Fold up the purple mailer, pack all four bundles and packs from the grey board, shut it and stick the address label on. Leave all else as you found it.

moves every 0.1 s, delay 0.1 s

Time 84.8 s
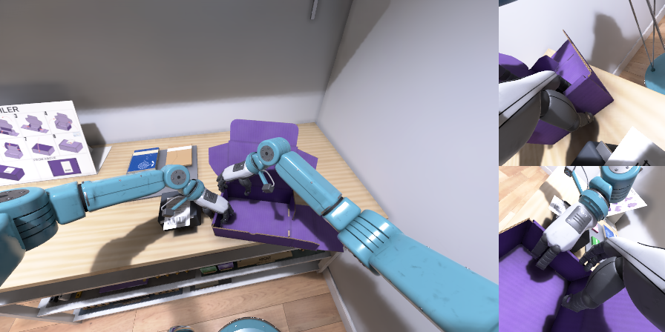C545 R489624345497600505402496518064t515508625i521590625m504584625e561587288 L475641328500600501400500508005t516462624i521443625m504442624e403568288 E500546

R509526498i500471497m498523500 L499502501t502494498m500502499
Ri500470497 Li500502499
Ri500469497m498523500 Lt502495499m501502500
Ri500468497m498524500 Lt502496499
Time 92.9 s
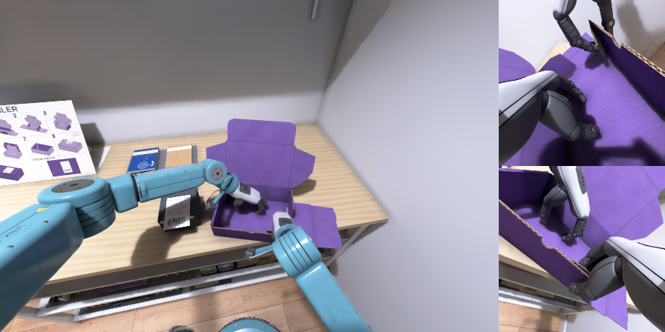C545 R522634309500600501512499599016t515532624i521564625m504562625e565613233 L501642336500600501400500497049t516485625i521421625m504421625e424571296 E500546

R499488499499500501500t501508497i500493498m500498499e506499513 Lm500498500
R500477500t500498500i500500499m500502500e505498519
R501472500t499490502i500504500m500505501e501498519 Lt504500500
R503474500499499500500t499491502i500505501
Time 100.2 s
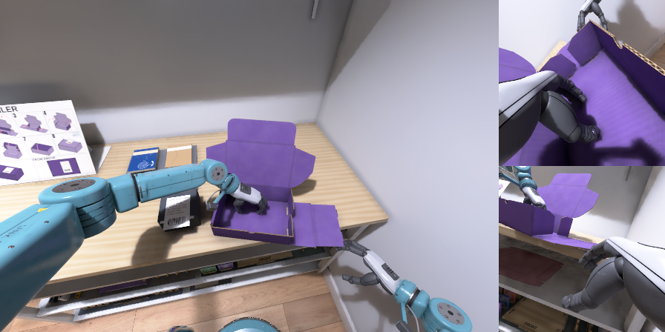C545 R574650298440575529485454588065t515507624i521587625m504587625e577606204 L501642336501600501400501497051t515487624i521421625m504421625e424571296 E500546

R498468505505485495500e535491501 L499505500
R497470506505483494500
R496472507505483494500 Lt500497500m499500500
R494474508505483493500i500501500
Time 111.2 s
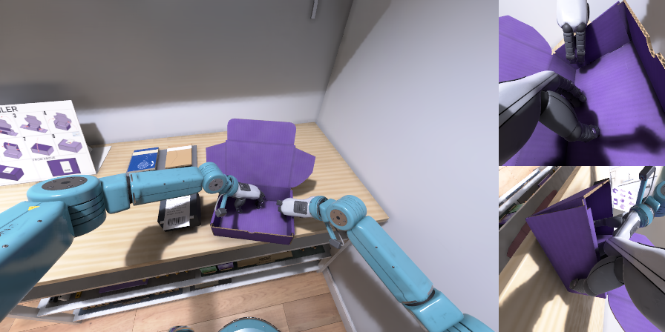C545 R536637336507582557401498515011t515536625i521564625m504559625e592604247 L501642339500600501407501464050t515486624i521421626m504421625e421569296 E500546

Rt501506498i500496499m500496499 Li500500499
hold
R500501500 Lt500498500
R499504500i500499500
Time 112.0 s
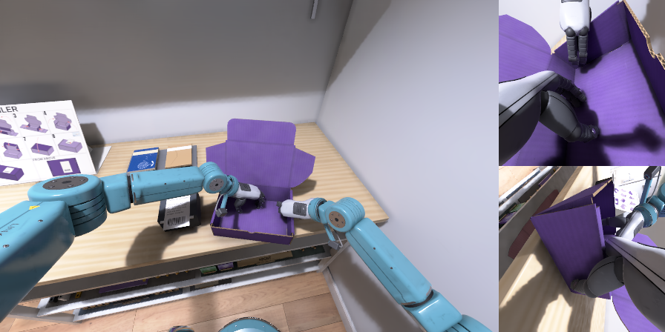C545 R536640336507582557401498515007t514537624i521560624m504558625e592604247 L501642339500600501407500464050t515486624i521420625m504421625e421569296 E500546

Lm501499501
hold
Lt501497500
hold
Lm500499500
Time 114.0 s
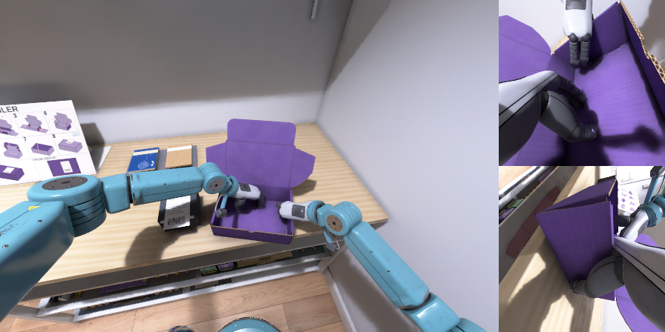C545 R535641337507580560401497515008t515535624i521560624m504556625e591605246 L500641338499600500406500466053t516486624i521418625m504417625e420568296 E500546

L496455501500509503500t500510500i500491500m500492500
L493460498499514506500i500497500m500498500
L489469496499517508500t499502500i500501500
L485476496499518509500
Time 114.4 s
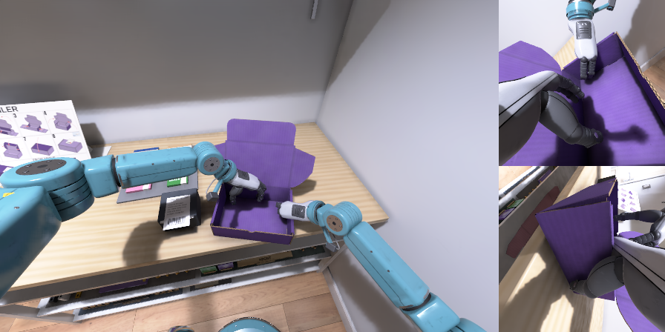C545 R535641337507580560401498515008t515535624i521560624m504556625e591605246 L497624337492600501402492483071t516496624i521410625m504410625e417559299 E500546

L477491496499517510500e498485504
L472505497498516510500e496491501
L479509498498510507500
L491505500499504503500
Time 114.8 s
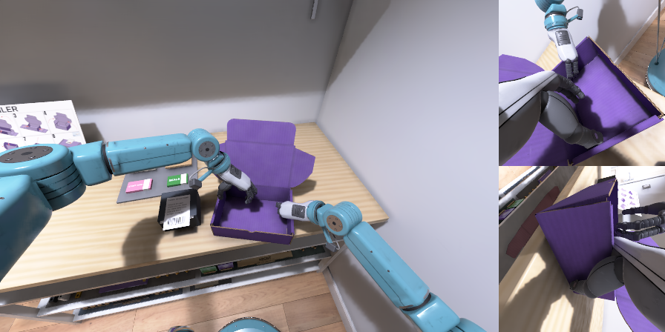C545 R535641337507580560401498515008t515535624i521560624m504556625e592605246 L487623335480598502402480504070t515496624i521411625m504410625e416555300 E500546

hold
hold
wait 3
L501501501
hold
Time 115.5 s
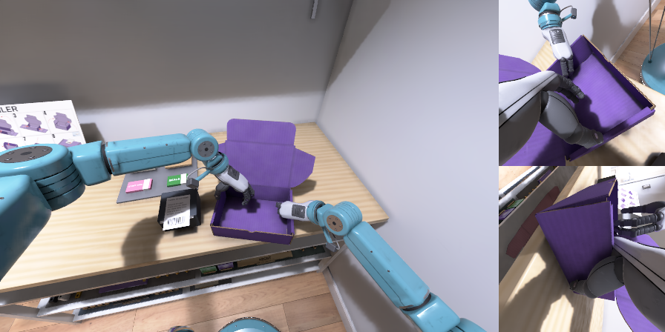C545 R535641337507580560401498515008t515535624i521560624m504556625e591605246 L487623335479598502402479505070t515496624i521411625m504410625e416555300 E500546

hold
hold
L499506501
L499511501
L499511501
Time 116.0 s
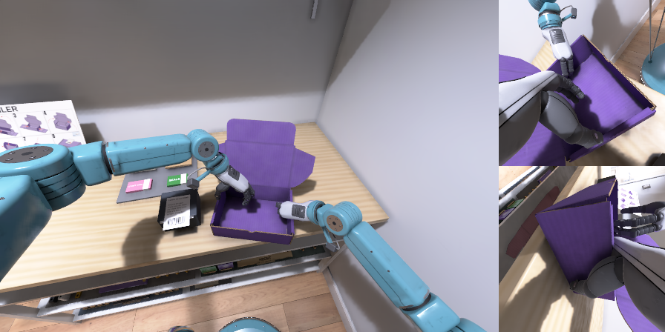C545 R535641337507580560401498515008t515535624i521560624m504556625e591605246 L487624335479598502402479505070t515496624i521411625m504410625e416556299 E500546

L500508501
hold
Rt501507498 Lt500497500
hold
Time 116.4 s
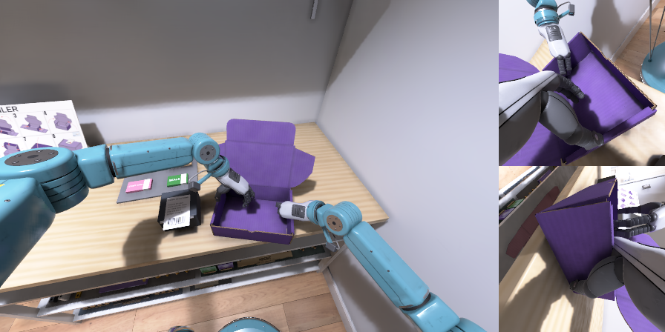C545 R535641337507580560401497515008t515535624i521560624m504556625e591605246 L487626335479598503402479505073t515498624i521411625m504410625e417556300 E500546

Lt500496501
Lt500496501
L499505501t500495501
Rt501509497m500498499 L498502501
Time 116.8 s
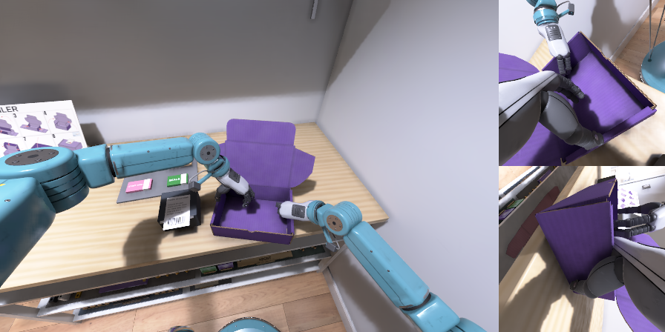C545 R535641337507580560401497515008t515535624i521560624m504556625e591605246 L487626335478598503403478505072t515498624i521411625m504410625e417556300 E500546

R500507501t502514496i500496499m500496499 L496488501500499498500
R500505501501500500500t502516495i500494498m500496498 L493473501500497497500t499495501
R500502501m501495498 L483470503500493494500t500499500
R500500502500501500500t502515495m501493497 L471477504500490492500t500502500
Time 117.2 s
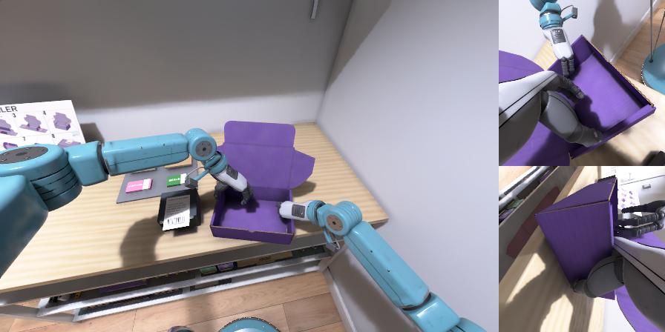C545 R535641337507580559401497516005t515537624i521557623m504557625e591605246 L485618335481598502402481502067t515493625i521411625m504410625e411553298 E500546

R500500508 L464483505500488491500e461493480
R500500514501502500500 L463484504499487491500
R500500516501503500500 L464484504499487491500
R500500516501503500500 L466486504500488492500
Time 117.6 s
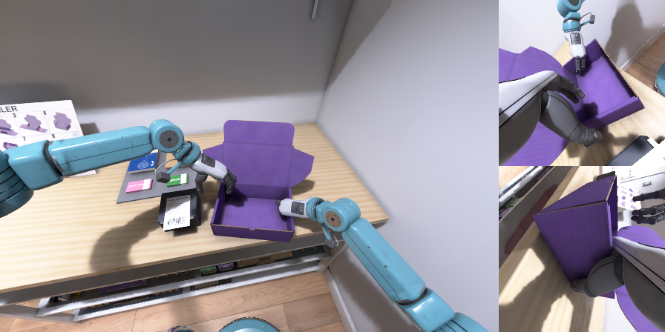C545 R535641341509580559402498518005t515537624i521557623m505558626e589605249 L470611337493600500402494484069t515495625i521411625m504410625e395551288 E500546

R500500516501503500500 L478491503500492495500
R499500515500503500500
R500501510
R500501504
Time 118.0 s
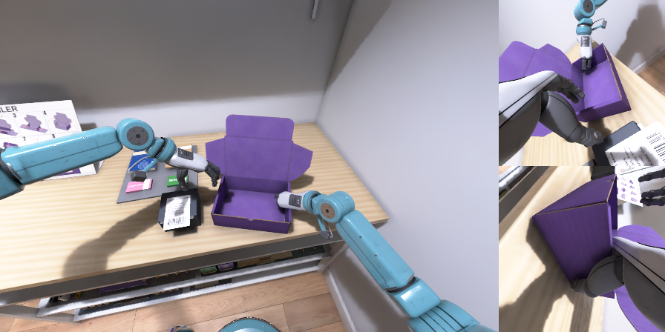C545 R535641347511580558402498521005t515537624i521557623m505558626e587605253 L463607338500600500403500475070t515495625i521411625m504410625e390550284 E500546

hold
hold
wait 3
R500500499 L500500499
hold
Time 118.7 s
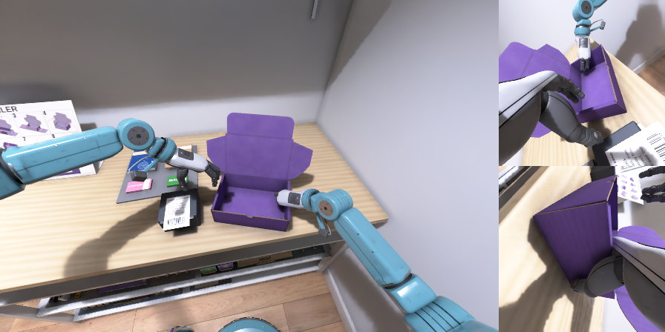C545 R535641347511581558402498522005t515537624i521557623m505558626e587605253 L463608337500600500403500475070t515495625i521411625m504410625e390550284 E500546

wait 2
R501501500t501507498i500499500m500496499
Rt499500500i500499500m500499500
Rt500499500i500501500m500501500
Rt500499500i500502500m500502500
Rt500498500i500503500m500503500
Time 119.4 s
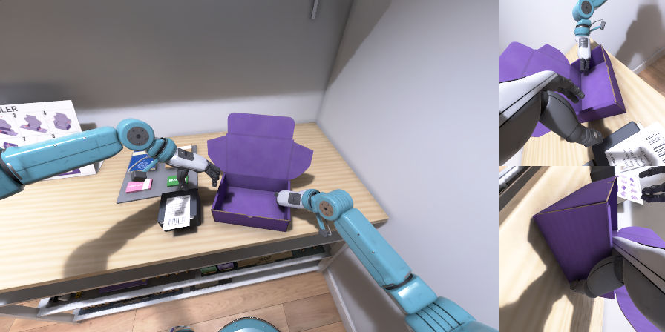C545 R535641347511580558402498522009t515535624i521558624m504559626e587605253 L463608337500600500403500475070t515495625i521411625m504410625e390550284 E500546

Rt500498500i500503500m500503500
Rt500490500i500510501m500510499
Ri500510501
Ri500507501m500506500
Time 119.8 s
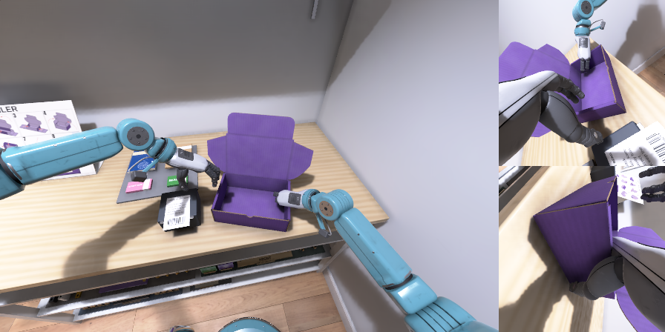C545 R535641347511581558402498522025t515528625i521567625m504568625e587605253 L463608337500600500403500475070t515495625i521411625m504410625e390550284 E500546

Ri500502501
hold
hold
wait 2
R501492499500500501500t501495500i500504500m500504500
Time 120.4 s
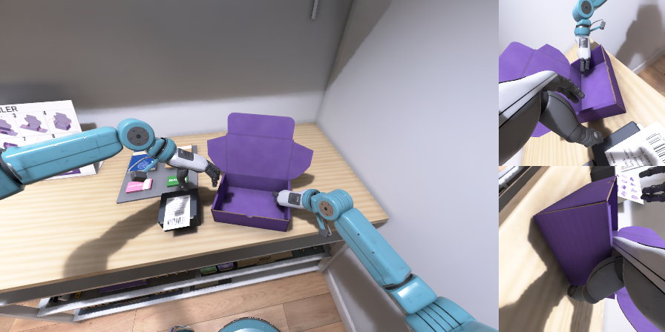C545 R535641347511581558402498522030t514525624i521569626m504570626e587605253 L463608337500600500403500475070t515495625i521411625m504410625e390550284 E500546

R500478495498499501500t501494500i500505500m500505500
R500464492496499502500e506496506
R499456490494498502500t500498500e506494510
R503455488493499503500t500496500i500503500m500503500
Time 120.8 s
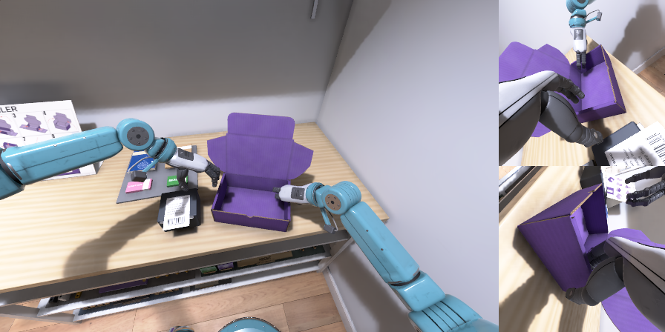C545 R535628344509584554402497520040t515520624i521574626m504574626e589603255 L463607337500600500403500475070t515495625i521411625m504410625e390550284 E500546

R510458486492502504500t500491500i500508500m500508500
R520466483491506505500t500490500i500509500m500509500
R529473480491510507500t500493500
R536479479491512508500
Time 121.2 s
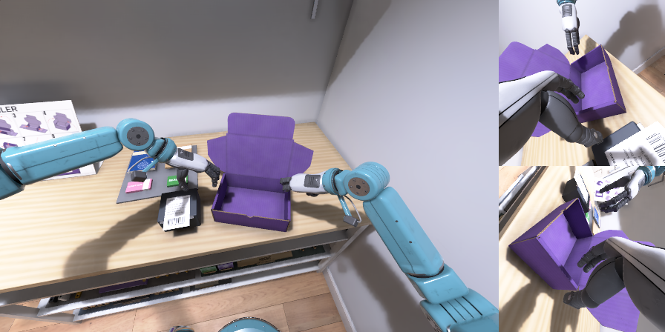C545 R543613336506590543405492529058t515510625i521583626m504583626e596600255 L463608337500600500403500475070t515495625i521411625m504410625e390550284 E500546

R538481478491512508500e519496480
R538481478491513508500i500501500
R538481478491513508500
R530486483493510506500
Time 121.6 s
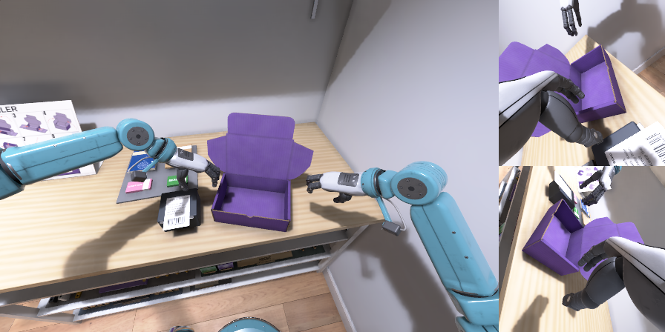C545 R559605327502595531413486547060t515509625i521584626m504584626e604597247 L463608337500600500403500475070t515495625i521411625m504410625e390550284 E500546

R515493492496505503500
hold
hold
hold
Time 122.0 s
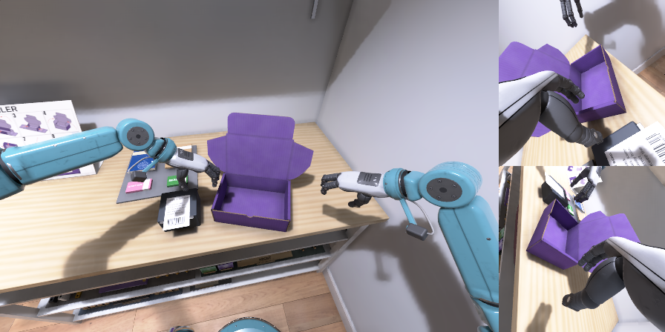C545 R562603324500596527415486551060t515509625i521584626m504584626e606596245 L463608337500600500403500475070t515495625i521411625m504410625e390550284 E500546

Lt500502500i500498500
Lt500512499i500487497m500493499
Lt500526494i500475491m500479494
Lt501532487i500466484m500469488
Lt500528484i500476487m500472487
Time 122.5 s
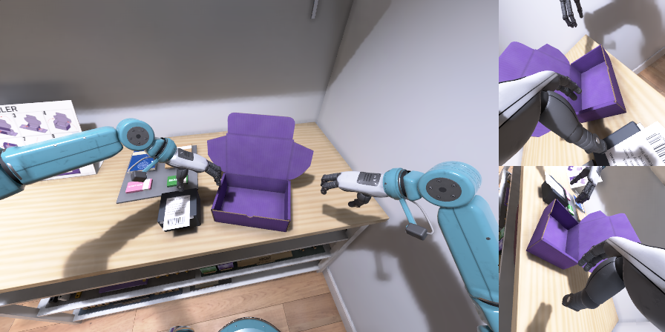C545 R562603324500596527415486551060t515509625i521584626m504584626e606596245 L463608337500600500403500475096t515519620i521386617m504390620e390550284 E500546

Lt499517487i500484490
Lt500507492m501489493
Lt500503496
hold
